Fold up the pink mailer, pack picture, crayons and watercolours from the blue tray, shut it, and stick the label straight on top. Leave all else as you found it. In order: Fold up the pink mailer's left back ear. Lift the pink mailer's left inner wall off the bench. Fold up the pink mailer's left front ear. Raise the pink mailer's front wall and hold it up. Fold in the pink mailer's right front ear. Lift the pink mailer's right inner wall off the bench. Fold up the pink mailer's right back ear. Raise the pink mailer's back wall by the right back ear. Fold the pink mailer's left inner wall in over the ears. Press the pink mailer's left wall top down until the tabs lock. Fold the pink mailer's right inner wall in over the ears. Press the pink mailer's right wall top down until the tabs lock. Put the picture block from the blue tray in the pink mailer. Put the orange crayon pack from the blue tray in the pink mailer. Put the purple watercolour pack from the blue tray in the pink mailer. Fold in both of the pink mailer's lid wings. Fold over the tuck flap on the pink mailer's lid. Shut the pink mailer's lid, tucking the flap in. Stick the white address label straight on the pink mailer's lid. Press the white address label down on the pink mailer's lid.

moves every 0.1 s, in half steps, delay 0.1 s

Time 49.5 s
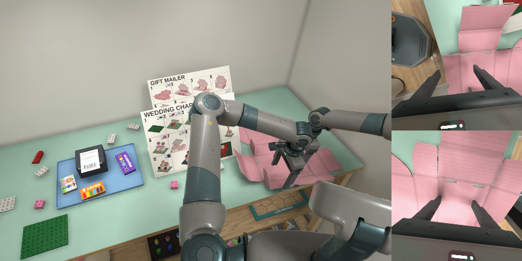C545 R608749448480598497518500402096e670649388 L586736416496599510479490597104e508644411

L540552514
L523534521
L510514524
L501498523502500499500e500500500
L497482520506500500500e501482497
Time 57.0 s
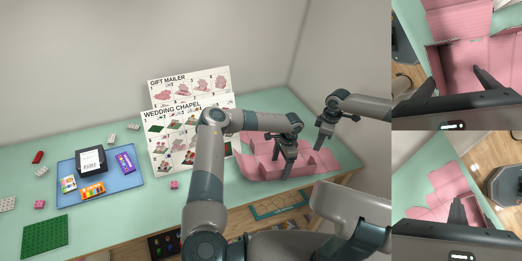C545 R629726446500600500457500410000e679636381 L591749436501600496483505598104e512659413

R500500500
hold
R510504503498514501540
R525508509497540503540
R542512513494564507540e512514497
R552514516495578509540e516514496
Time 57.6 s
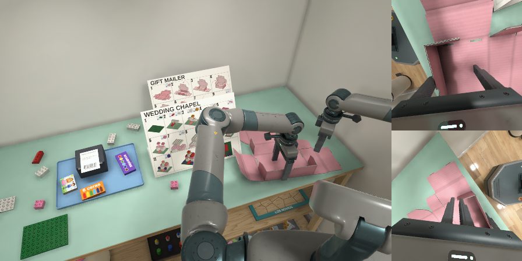C545 R631726447500600499450499414030e679636380 L591749436501600496483505598104e513659413

R554514517495582509532
R553514520494582507500
R555516519494580507500
R555520519494578507500e514520497
R557540518495562504500
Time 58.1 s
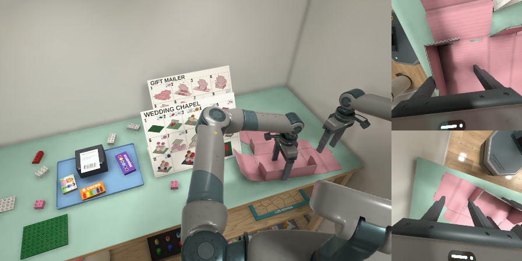C545 R643730451492600497410492457072e683640379 L591749436501600496483505598104e512659413

R554572517499538503500
R542580513
R525558507
hold
hold
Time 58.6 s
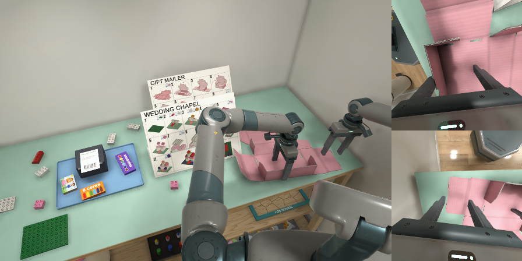C545 R653742454489599498402489484072e686648379 L591749436501600496483505598104e512659413

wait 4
R497498499
hold
hold
R495516498
R492534497
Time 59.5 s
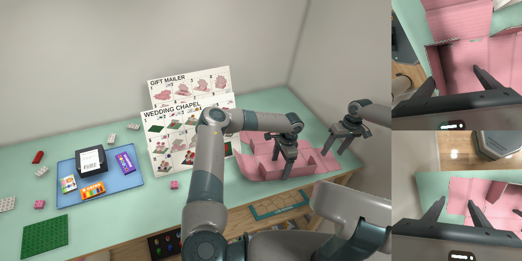C545 R653743454489599498402489484072e686648379 L591749436501600496483505598104e512659413

R490538496e488520513
R490528497
R488512498
R485506495
R481502497
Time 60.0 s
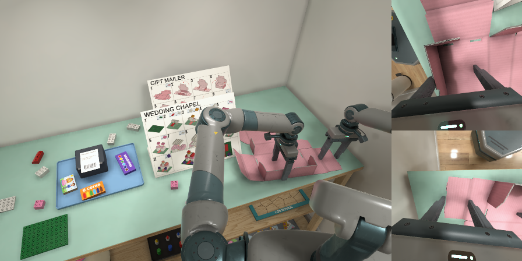C545 R652749453489599498402489483072e685651380 L591749436501600496483505598104e512659413

R481500497
R481500497
hold
R484496498
R484490498
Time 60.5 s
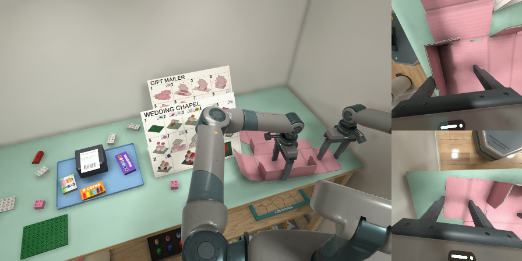C545 R651749453491600499402491484074e685650380 L591749436501600496483504598104e512659413

R484482498
R482474499
R480466497499498507500
R474460495496498512500
R468456496496498517500
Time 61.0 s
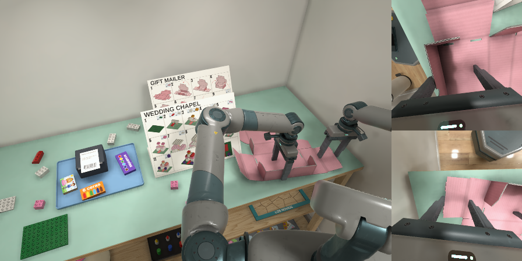C545 R650744453490600498402490483074e685648380 L591749436501600496483504598104e512659413

R463454493497500519500e503492497
R454456493497500520500
R447462491496500521500
R454476493
R467488494
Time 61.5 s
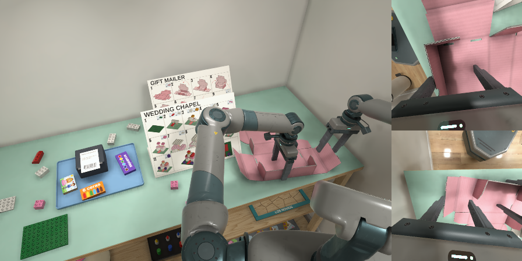C545 R644734452480598497403480484073e686645378 L591749436501600496483504598104e512659413

R500490500499498503500
R530492505500498496500
R554512511502500488500
R562538510503500486500
R545568506503500486500e494528511
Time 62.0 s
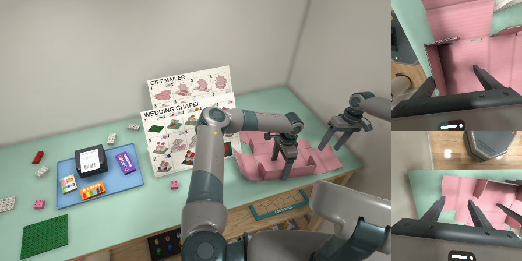C545 R648734453483598496403482483072e686645378 L591749436501600496483504598104e512659413

R522580502503500486500
R493564499504500488500
R473538496504500488500e484522515
R453504491502500484500
R444484490503500481500
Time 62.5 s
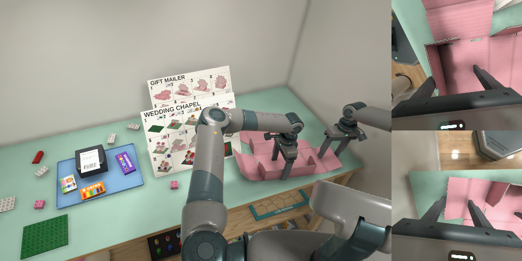C545 R650747453492600498402492483072e685649380 L591749436501600496483504598104e512659413

R449478492503500486500
hold
R514502503499500503500 L496498501500500500500
R520508503
hold
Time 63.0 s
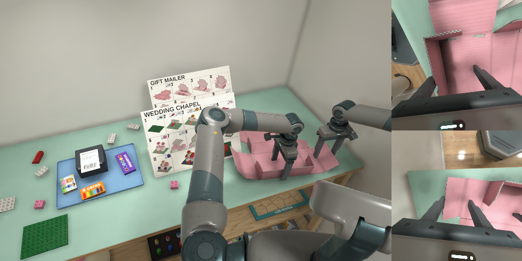C545 R646744453501600500401501484072e681646382 L590749436500600497483503598104e512659413

hold
hold
L496498495497500499500
hold
L499500498
